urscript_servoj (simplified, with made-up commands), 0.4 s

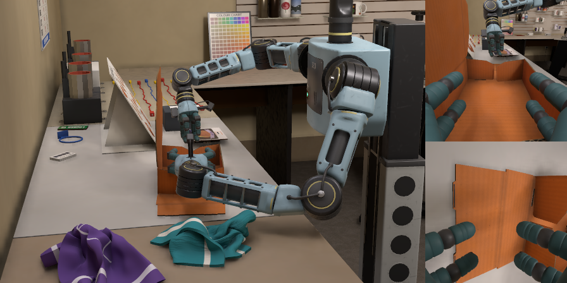R joints 84 71 -98 87 127 -77 -90, 443 -301 50, -14 59 -80, -8 80 60, 37, tips 18 -27 111, 19 26 111, -19 26 111, -19 -27 111. L joints 16 26 -21 93 -65 71 -171, 451 34 93, -1 -100 -4, -100 1 0, 72, tips 19 44 131, 19 -44 131, -19 -44 131, -19 45 131. Torso joints 648. Base. Camera 458 1659 575, -4 -96 -26, -100 4 -2
right: servoj([1.4631, 1.2451, -1.7129, 1.5271, 2.2131, -1.3439, -1.5699])
right: rq_move(171)
right: set_thumb([0.018, -0.027, 0.111])
right: set_index([0.019, 0.026, 0.111])
right: set_middle([-0.019, 0.026, 0.111])
right: set_ring([-0.019, -0.027, 0.111])
left: servoj([0.2716, 0.4517, -0.3654, 1.6181, -1.1417, 1.2392, -2.9770])
left: rq_move(90)
left: set_thumb([0.019, 0.044, 0.131])
left: set_index([0.019, -0.044, 0.131])
left: set_middle([-0.019, -0.044, 0.131])
left: set_ring([-0.019, 0.045, 0.131])
set_torso([0.648])
set_base([0.000, 0.000, 0.0000])

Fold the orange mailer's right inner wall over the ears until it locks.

right: servoj([1.4486, 1.1905, -1.7451, 1.4075, 2.1974, -1.3817, -1.6588])
right: rq_move(172)
right: set_thumb([0.018, -0.026, 0.111])
right: set_index([0.019, 0.027, 0.111])
left: servoj([0.2668, 0.4352, -0.3644, 1.5883, -1.1321, 1.2498, -3.0115])
left: rq_move(89)
left: set_thumb([0.019, 0.045, 0.131])
left: set_middle([-0.019, -0.046, 0.130])
set_base([0.000, 0.000, 0.0002])
